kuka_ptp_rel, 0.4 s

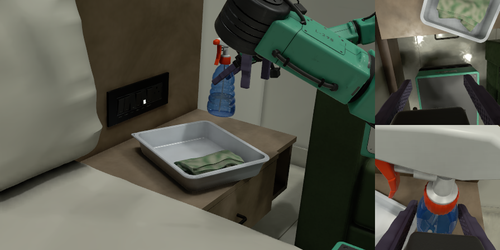R joints 97 58 -113 94 52 -40 59, 665 -293 184, 72 0 -70, 0 -100 0, 61. L joints 118 32 -86 112 119 -98 83, 388 40 315, 0 0 -100, 0 -100 0, 80. Torso joints 350. Camera -94 1007 624, 52 -77 -37, -82 -57 5

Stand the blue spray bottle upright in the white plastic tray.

R: PTP_REL {A1 -1.36, A2 -10.08, A3 0.68, A4 1.99, A5 -6.48, A6 -7.24, A7 13.19}
R: GRIP(51.0)
L: PTP_REL {A1 -0.04, A2 -0.01, A3 -0.04, A4 0.06, A5 -0.06, A6 0.06, A7 0.03}
